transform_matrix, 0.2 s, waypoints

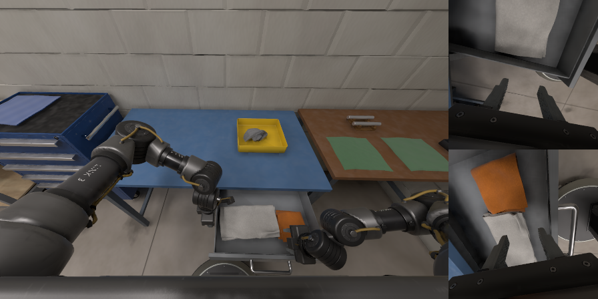R 263 -259 822, 29 11 -95, -96 -1 -29, 56. L 346 57 839, 0 0 -100, -100 2 0, 56. Base. Head 0 48. Camera 130 -1 1516, 67 0 -74, 0 -100 0
right matrix: 0.039 -0.957 0.286 0.263 -0.994 -0.009 0.105 -0.259 -0.098 -0.289 -0.952 0.822; gripper: 0.056
left matrix: -0.023 -1.000 0.002 0.346 -1.000 0.023 -0.005 0.057 0.005 -0.002 -1.000 0.839; gripper: 0.056
base: 0.000 0.000 0.000
head: -0.001 0.837

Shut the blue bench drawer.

right matrix: 0.060 -0.946 0.317 0.253 -0.991 -0.018 0.135 -0.259 -0.123 -0.322 -0.939 0.824
left matrix: -0.024 -1.000 0.002 0.347 -1.000 0.024 0.000 0.070 0.000 -0.002 -1.000 0.841
